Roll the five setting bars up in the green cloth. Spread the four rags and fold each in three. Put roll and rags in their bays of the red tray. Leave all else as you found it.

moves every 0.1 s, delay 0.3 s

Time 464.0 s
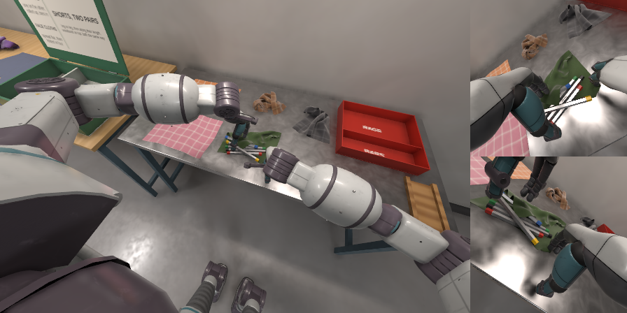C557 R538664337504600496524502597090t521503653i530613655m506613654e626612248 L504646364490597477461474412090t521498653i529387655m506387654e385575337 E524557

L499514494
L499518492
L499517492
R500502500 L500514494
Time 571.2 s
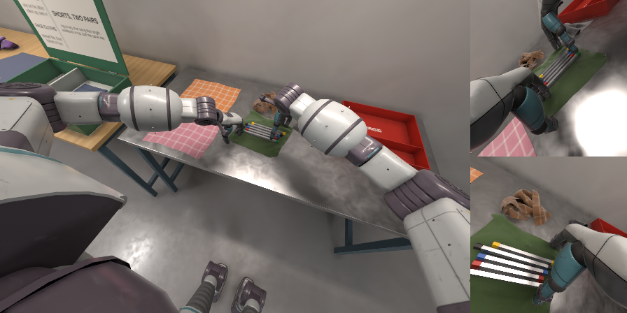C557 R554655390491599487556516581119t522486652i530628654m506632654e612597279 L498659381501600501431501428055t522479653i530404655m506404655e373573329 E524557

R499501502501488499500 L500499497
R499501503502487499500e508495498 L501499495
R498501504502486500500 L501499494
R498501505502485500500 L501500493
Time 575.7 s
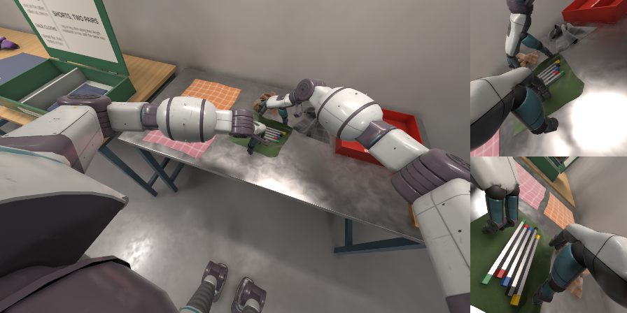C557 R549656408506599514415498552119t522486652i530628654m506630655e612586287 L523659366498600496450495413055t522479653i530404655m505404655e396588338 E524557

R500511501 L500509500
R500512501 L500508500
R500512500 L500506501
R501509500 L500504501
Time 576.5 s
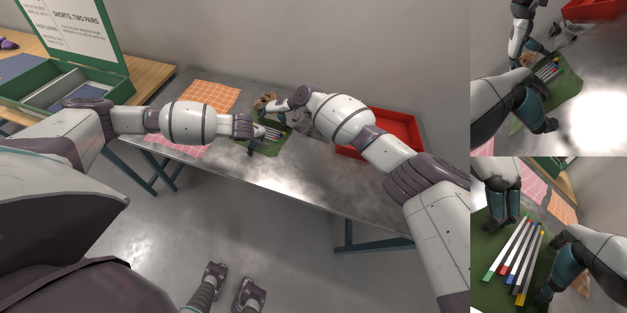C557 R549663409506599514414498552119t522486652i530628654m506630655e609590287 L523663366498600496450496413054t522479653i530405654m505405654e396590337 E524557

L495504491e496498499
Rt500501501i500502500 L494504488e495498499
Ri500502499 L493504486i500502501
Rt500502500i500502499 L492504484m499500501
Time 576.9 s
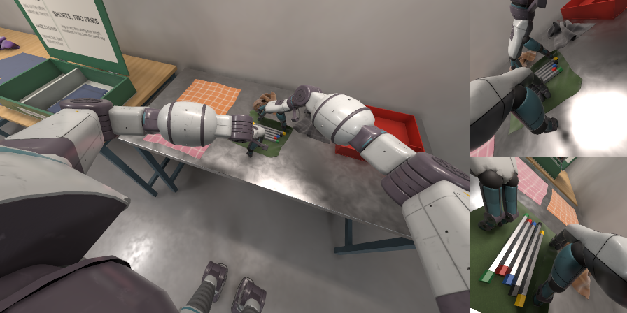C557 R549664409506599514415498552119t521485651i530628654m506630655e608590287 L523663365498600497450496413056t522479653i530403654m506404654e396590337 E524557

L491504483i500504500
Rt500502500 L490504482
L490504482i500508499
Ri500499501 L491504483i500505499m500504499
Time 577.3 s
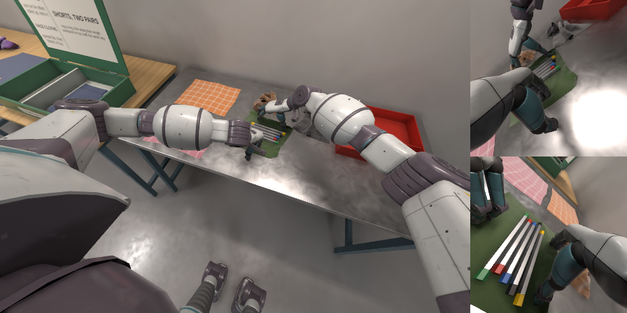C557 R549664409506599514415498552119t522486651i530630653m506630655e608590287 L520663359498600497450497413058t522480653i530399655m506403655e393589336 E524557

R502502501t499502500 L492504483i500501500m500507499
Rt498502500 L492504485i500498500m500509499
Rt498503500 L493504487m500510499e495498498
Rt498504501 L494504490m500510499e497498499
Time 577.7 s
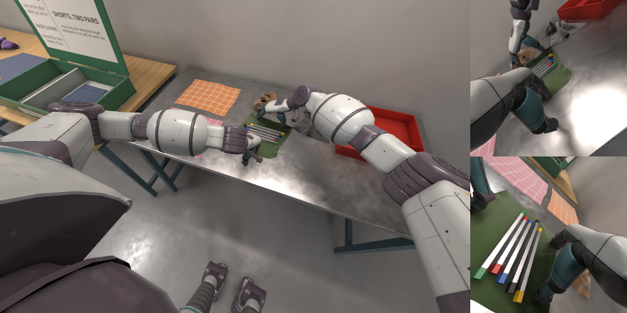C557 R549664409506599514415498552119t523487651i530631653m506630655e608590287 L517663353498600497450497413057t521480653i530407654m506398655e390590333 E524557

L495504492i500499500m500510498e497499499
Rt499503501 Lm500509498
L498504497
R501503501500499500500t498502500 Lm500503500
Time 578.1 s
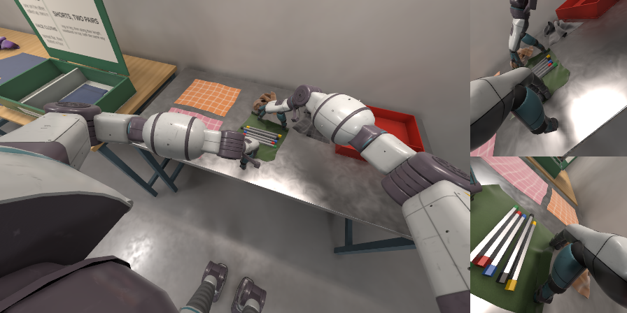C557 R549664409506599514415498552119t522489652i530630653m506630655e608590287 L515663348498600497450496413056t521480653i530405654m506402655e388590332 E524557

Lm500496501
Li500501501m500495502
Lm500495501
Rt499501500
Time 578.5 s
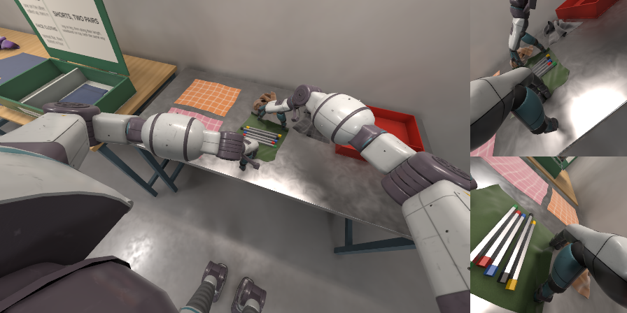C557 R549664409507599514414498552119t522490652i530630653m506630655e608589287 L515663347498600497450496413053t521480653i530403654m506410653e387590332 E524557

hold
hold
Li501501500
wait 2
Rt500502501 Li500501500
R501502500t500501501
Li500502500
Rt500501500i500499500
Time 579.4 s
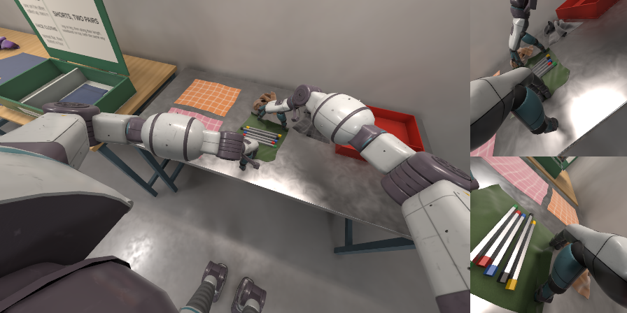C557 R549664409507599514414498552119t522491652i530630653m506630655e608590287 L515663347498600497450496413055t521479653i530404655m506405654e387590332 E524557

R501502500500499501500
R501500499500497503500
R500498499501494505500i500501500 L499504499
R501496499501493507500 Lm501499500
R501496499501492508500
R502496502501493507500
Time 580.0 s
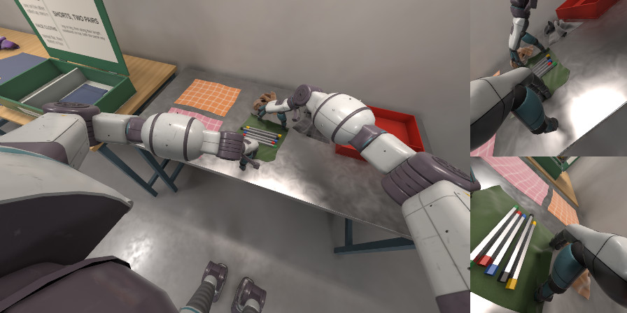C557 R549663409506599514414498551118t522491652i530629654m506630655e608590287 L515663347498600497450496413055t521479653i530404655m506405654e387590332 E524557

R503498504501494506500t500496500 Li500502499
R504498507500494505500t500495500
R505499509500494505500t500495500
R506498512500495505500 Li499501500
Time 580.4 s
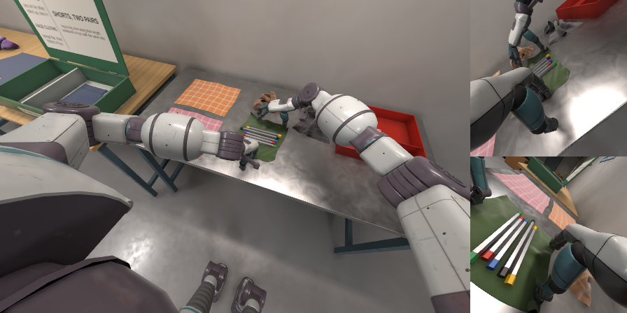C557 R549661408494599516409488540118t522492652i530630653m506630655e607593286 L514663347498600497450496413055t521479653i530404655m506404654e387589332 E524557

R506500512500496504500 Lm499500501
R506499513501496503500t499499500 Li499500501
R506500512501496503500
R505500512
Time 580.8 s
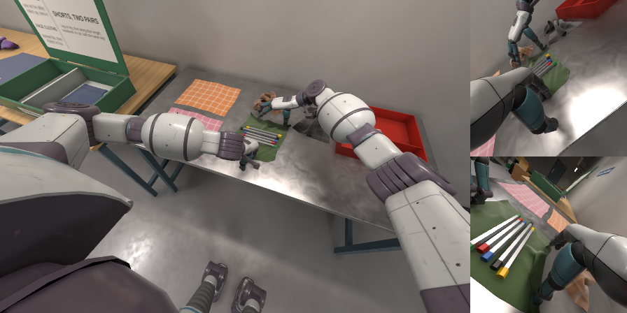C557 R551660412485598516408480533119t522487652i530630653m506630655e601593290 L514663347498600496450496413055t521479653i530405654m507404654e387590332 E524557

R504499510500499501500
R503493509t500501500 Li501499500
R503488507
R504485506
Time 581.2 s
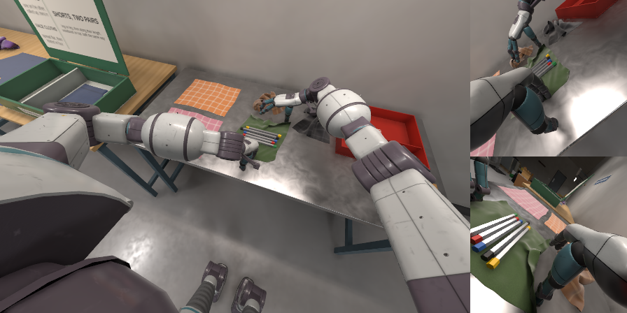C557 R553660417480597516407476528119t522485652i530630653m506630655e592590296 L514663347498600497450496413054t521479653i529405655m506404655e387590332 E524557

R503487504 Li500499500
R501493503
R500499501 Li500499500m500499500
hold
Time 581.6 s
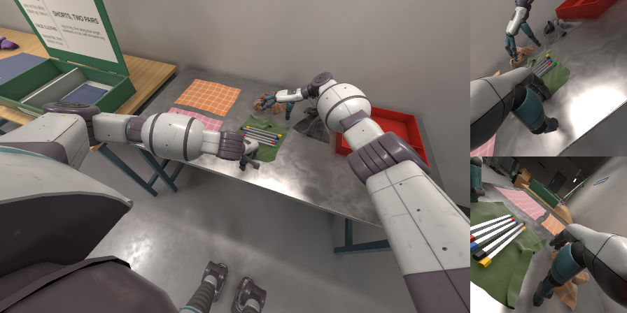C557 R554655420479597516407476528119t522486652i530630653m506630655e589586300 L514663347498600497450496413054t521479653i530405654m506404655e387589332 E524557

Li500498500
R500500499t500506502i500498501m500498500e506498498 L500502500i500498501
R500496495498503500500t500509502i500494501m500494500 L499497500
R500491490497506499500t500512501i500491501m500491500 L500492500
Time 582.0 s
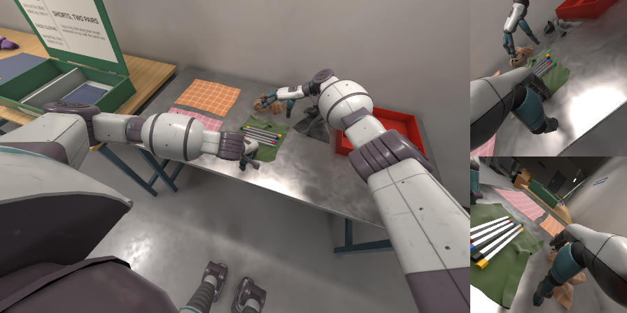C557 R555653420479597516407476528119t522486652i530630653m506630655e590585300 L514663347498600496450496413055t521479653i530405654m506404654e387590332 E524557

R500487485496509499500t500511500i500490500m500489500 L500488500
R499485481496511499500i500490500m500489500 L500488500i500502499
R498484478496512499500i500490500m500489500 L498492502500500500500t500496500i500504499m500502500
R496486477496512499500t499488498i500490500m500489500 L496496506t500499500i500502499
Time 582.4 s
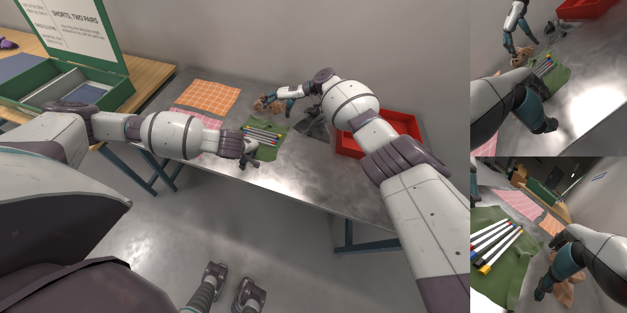C557 R554651417482597514408478534107t522495653i530622655m506623655e596586296 L514661346498600496450495413056t521479653i530403655m506404655e387589331 E524557

R496489478496513499500i500489500m500489500 L492499511501500500500t500496500i500503500
R496494479496513499500i500489500m500489500 L489499515501501499500t500501500i500500501
R496498480497512500500i500489500m500489500e525493482 L487499518501501499500
R495501479497512500500t501502501i501500500m500500499 L485499520502501499500i500499500e486486496
